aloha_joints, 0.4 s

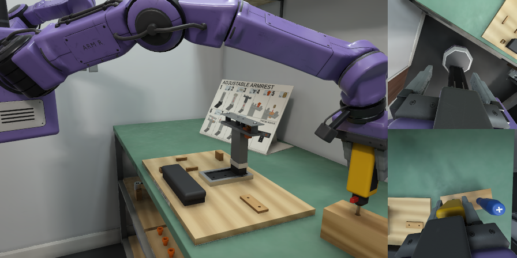R joints 130 55 -3 46 2 -60 -23, 546 -707 169, 40 -5 -91, -12 -99 0, 46. L joints 143 51 74 128 95 111 -143, 320 139 339, 0 0 -100, 0 -100 0, 94. Torso joints 705. Base. Camera -57 -896 380, 62 74 -24, 77 -64 0
[2.500, 0.884, 1.285, 2.232, 1.662, 1.944, -2.501, 1.00, 2.266, 0.956, -0.058, 0.809, 0.031, -1.055, -0.399, 0.49, 0.705, 0.000, 0.000, 0.000]

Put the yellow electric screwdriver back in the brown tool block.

[2.500, 0.883, 1.285, 2.232, 1.662, 1.944, -2.501, 1.00, 2.259, 0.959, -0.051, 0.802, 0.034, -1.061, -0.409, 0.64, 0.705, 0.000, 0.000, 0.000]
